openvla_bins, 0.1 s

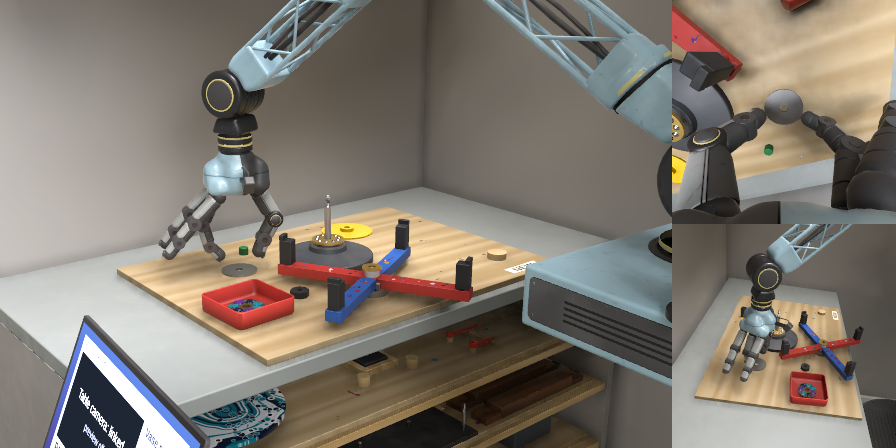R -174 42 1572, 0 96 29, -96 8 -27, 48, tips 0 -37 176, 30 125 157, 0 34 178, -30 125 157. Camera 559, 0 -96 -29

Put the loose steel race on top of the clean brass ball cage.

128 132 129 128 128 128 78 128 128 128 128 128 128 128 127 128 128 128 128
